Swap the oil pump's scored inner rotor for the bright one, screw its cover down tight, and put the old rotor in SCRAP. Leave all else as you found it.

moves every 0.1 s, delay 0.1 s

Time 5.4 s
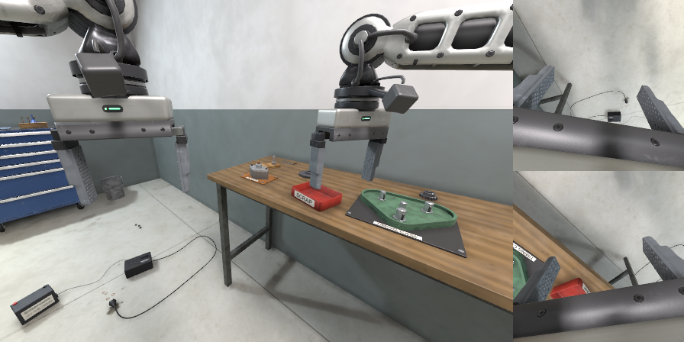C519 R540529328500600500405500469110e594486282 L458525308500600500405500469110e412484254 E482519

hold
B503500502
B510500509
B520500518
B530501526
B540501534
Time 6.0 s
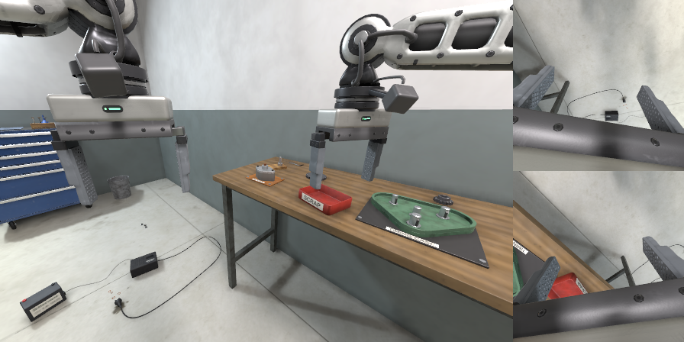C519 R540529328500600500405500469110e594486282 L458525308500600500405500469110e412484254 E482519

R499500501 B548502541
B554502547
L499500500 B559503551
R499500500 L499500500 B563503555
B566504557
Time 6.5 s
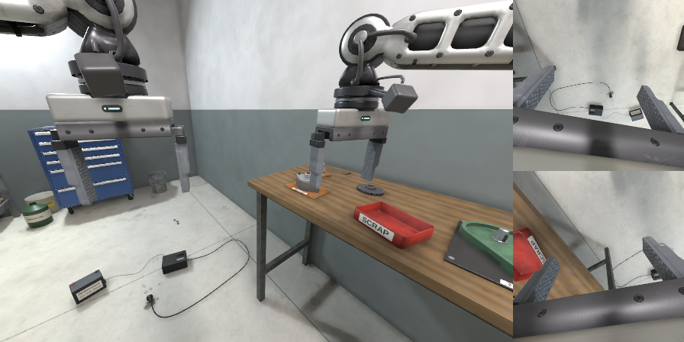C519 R540529328500600500405500469110e594486282 L458525308500600500405500469110e412484254 E482519

B568504558
B567504558
B565503557
B561503554
R500500500 B556503549
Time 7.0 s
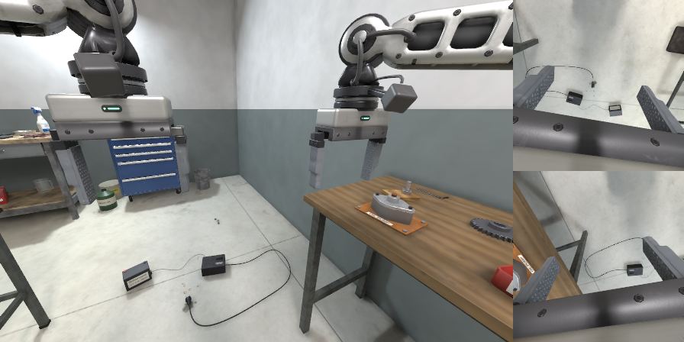C519 R540529328500600500405500469110e593486281 L458525308500600500405500469110e412484254 E482519

B550502543
B542501537
R501500499 B534501530
B525501522
B515500513
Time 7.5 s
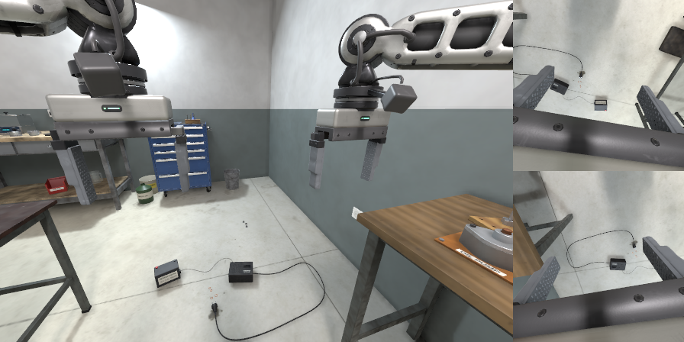C519 R540529328500600500405500469110e594486281 L458525308500600500405500469110e412484254 E482519

hold
R502499499 L502499499 B501500497
B503500491
B506500485
B509500480
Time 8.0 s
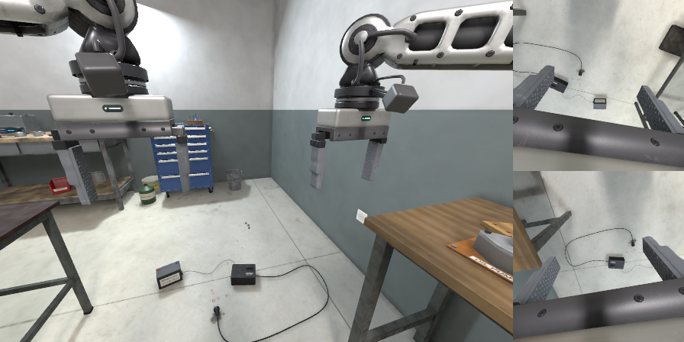C519 R540529328500600500405500469110e594486281 L458525308500600500405500469110e412484254 E482519

B511500475
B513500470
B515499464
B517499459
R501501500 B518499454
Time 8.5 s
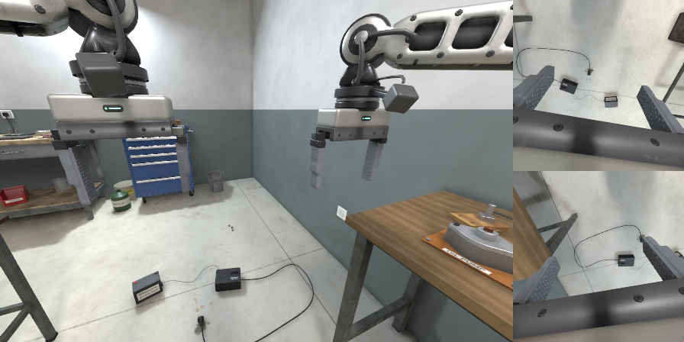C519 R540529328500600500405500469110e594486282 L458525308500600500405500469110e412484254 E482519

B520499449
L501500500 B522499445
R500500500 B524499441
B526499437
B527498433
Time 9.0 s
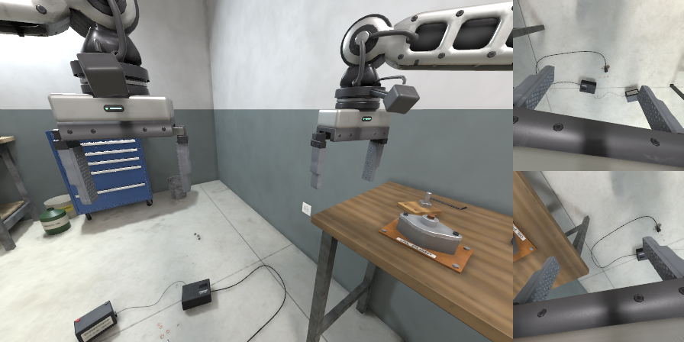C519 R540529328500600500405500469110e594486281 L458525309500600500405500469110e413484254 E482519

R501500500 B528498429
B529498426
B530498424
B532498422
B533497420
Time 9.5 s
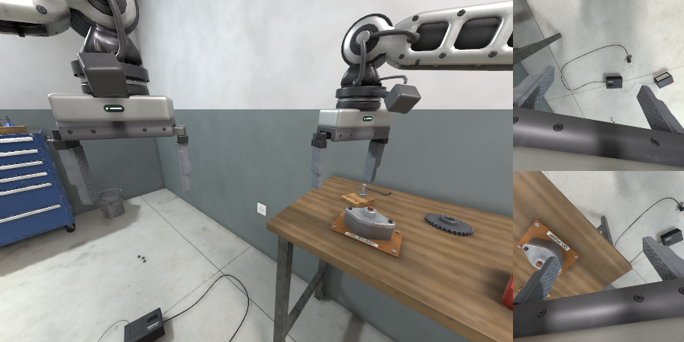C519 R540529328500600500405500469110e594486281 L458525309500600500405500469110e413484254 E482519

B533497418
L501500501 B533497416
B533498415
B534498415
B534497415
